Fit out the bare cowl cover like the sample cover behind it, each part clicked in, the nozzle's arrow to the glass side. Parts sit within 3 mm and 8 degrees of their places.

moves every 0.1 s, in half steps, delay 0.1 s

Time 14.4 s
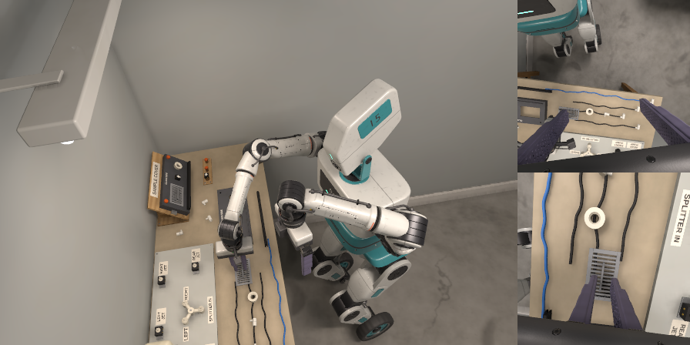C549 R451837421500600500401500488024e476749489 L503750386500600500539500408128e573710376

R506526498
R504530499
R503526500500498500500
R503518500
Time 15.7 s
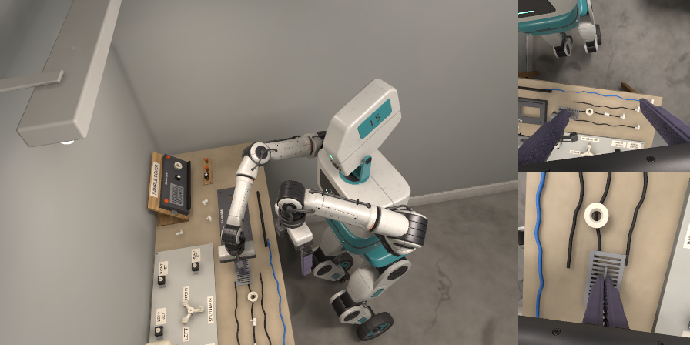C549 R452844420500600500401500488002e475752488 L504750386500600500539500408128e573710376

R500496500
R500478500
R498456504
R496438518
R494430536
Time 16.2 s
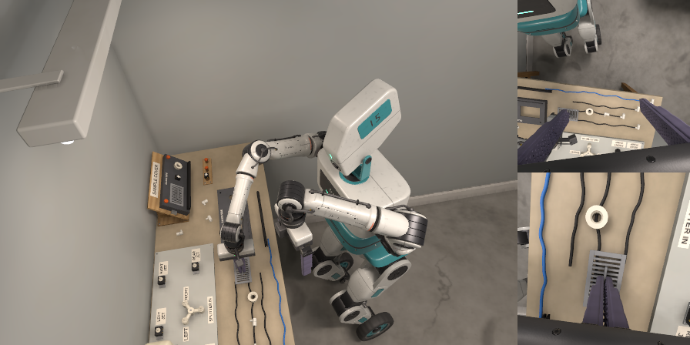C549 R451839421500600500401500488003e475750489 L503750386500600500539500408128e573710376

R490444564
R485468585e495462578
R482488595e492474585
R483496596e485496592
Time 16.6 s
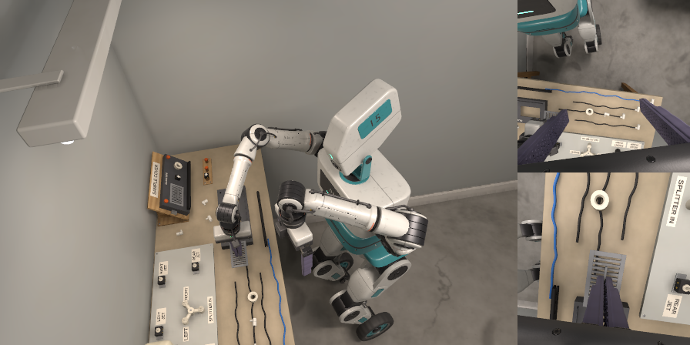C549 R449827434499600500401499487002e475741502 L504750386500600500539500408128e573710376

R483500596502498499500e486506594
R482502597
R482512592e493518586
R486522579e494526574
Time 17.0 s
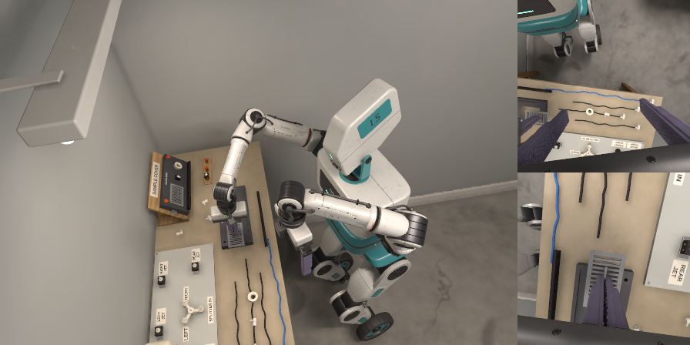C549 R444827458500600499401500487002e472742528 L504750386500600500539500408128e573710376

R490532554e496522545
R494532526e494522522
R499522508e493518507
hold
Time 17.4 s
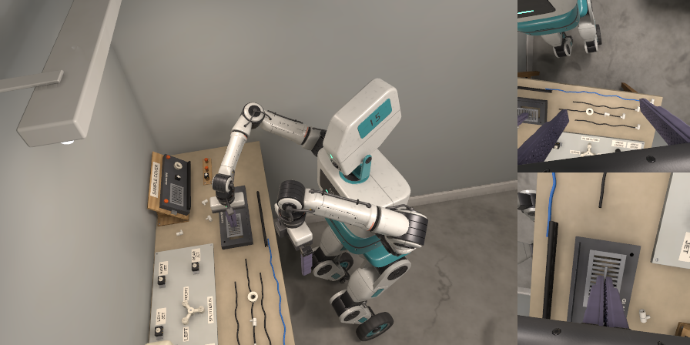C549 R443833468500600500401500487002e470747535 L504750386500600500539500408128e573710376

hold
hold
hold
R500510500
R503518500
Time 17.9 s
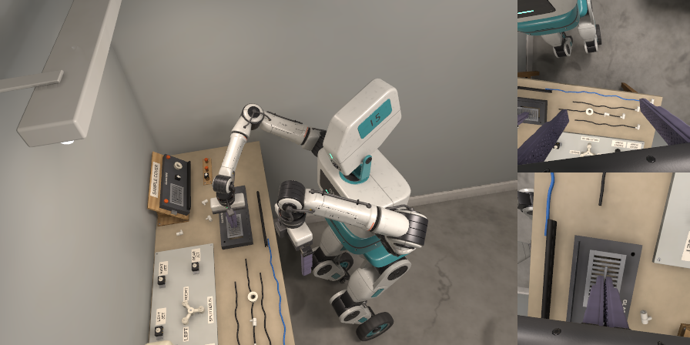C549 R443834468500600500401500487002e470747535 L504750386500600500539500408128e573710376

R503520500
R500516500
R499518498
R500522500
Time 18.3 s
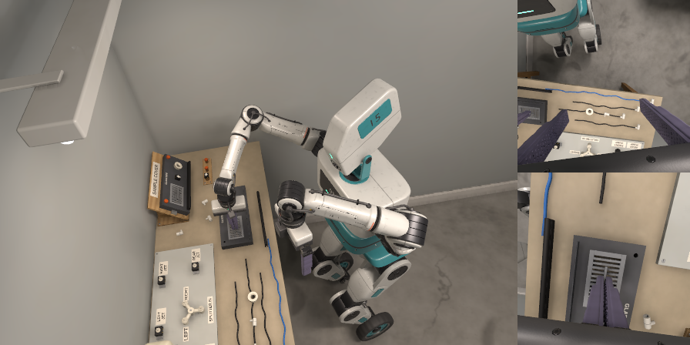C549 R443838468500600500401500487002e470749535 L504750386500600500539500408128e573710376

R500528500
R501536502
R501538502
hold
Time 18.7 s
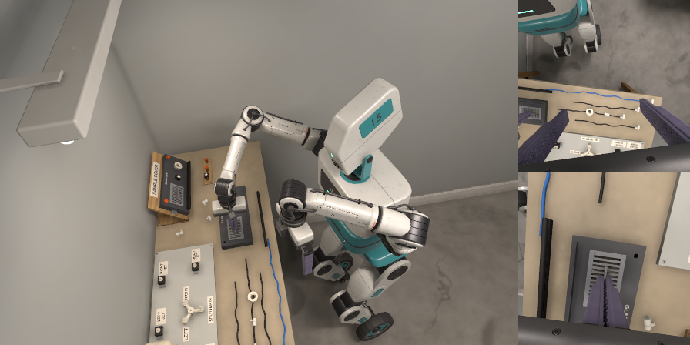C549 R443838468499600500401499487002e469749534 L504750386500600500539500408128e573710376

hold
R500518500
R500504500500500497512
R500500500
hold
